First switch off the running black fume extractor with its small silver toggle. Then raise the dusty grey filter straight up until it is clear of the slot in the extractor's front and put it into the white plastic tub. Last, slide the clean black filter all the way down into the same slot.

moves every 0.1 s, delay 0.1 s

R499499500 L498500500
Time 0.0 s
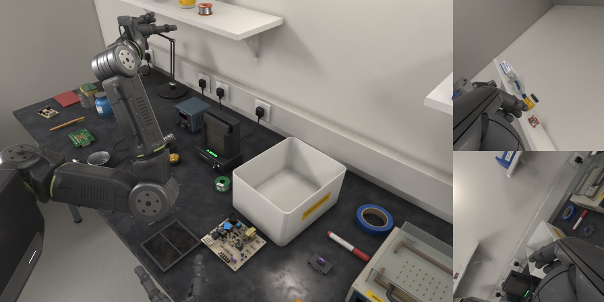C539 R478614321466486593588531537081t513490603i518589604m503590605r489590602l476588586e428662234 L462557451576494565565504424080t513510603i518411604m503410605r489410602l476412586e459628374

hold
hold
L499499501
R498500501
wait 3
R499499500
hold
hold
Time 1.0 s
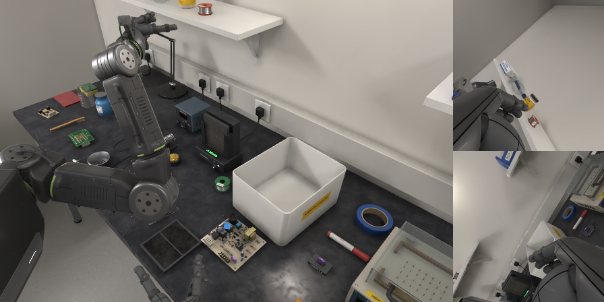C539 R478614321466486593588531537081t513490603i518589604m503590605r489590602l476588586e428662234 L462557451576494565565504424080t513510603i518411604m503410605r489410602l476412586e459628374

hold
hold
hold
hold
hold
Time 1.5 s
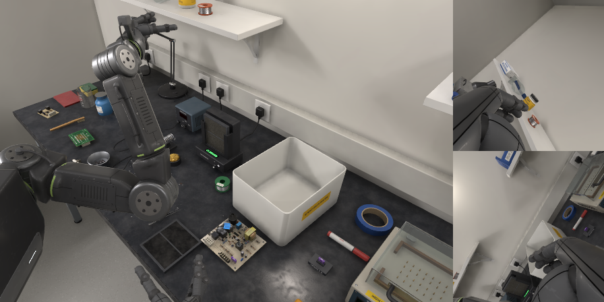C539 R478614321466486593588531537081t513490603i518589604m503590605r489590602l476588586e428662234 L462557451576494565565504424080t513510603i518411604m503410605r489410602l476412586e459628374

hold
hold
hold
hold
hold
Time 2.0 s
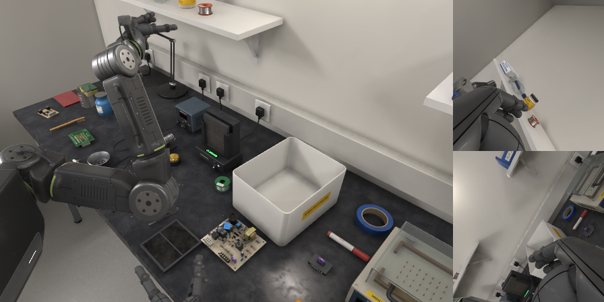C539 R478614321466486593588531537081t513490603i518589604m503590605r489590602l476588586e428662234 L462557451576494565565504424080t513510603i518411604m503410605r489410602l476412586e459628374

hold
hold
hold
hold
hold
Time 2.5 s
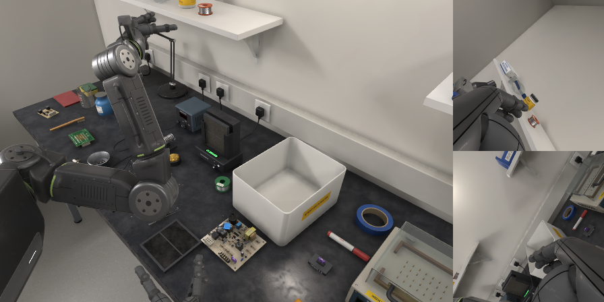C539 R478614321466486593588531537081t513490603i518589604m503590605r489590602l476588586e428662234 L462557451576494565565504424080t513510603i518411604m503410605r489410602l476412586e459628374

hold
hold
hold
hold
hold
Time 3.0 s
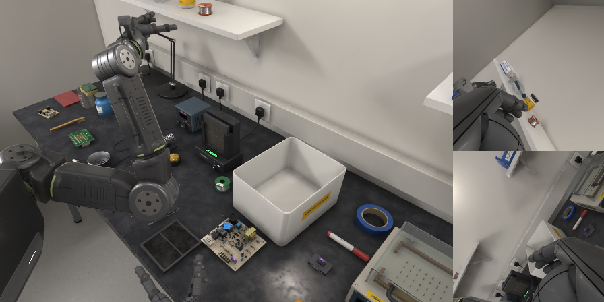C539 R478614321466486593588531537081t513490603i518589604m503590605r489590602l476588586e428662234 L462557451576494565565504424080t513510603i518411604m503410605r489410602l476412586e459628374

hold
hold
hold
hold
hold
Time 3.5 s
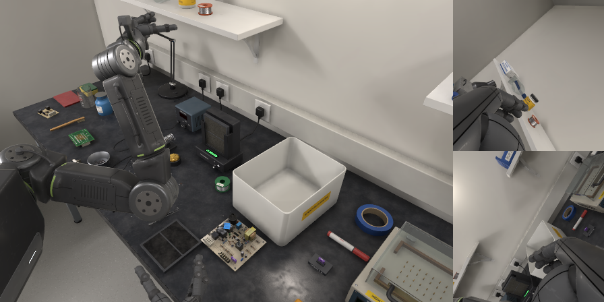C539 R478614321466486593588531537081t513490603i518589604m503590605r489590602l476588586e428662234 L462557451576494565565504424080t513510603i518411604m503410605r489410602l476412586e459628374

hold
hold
hold
hold
hold
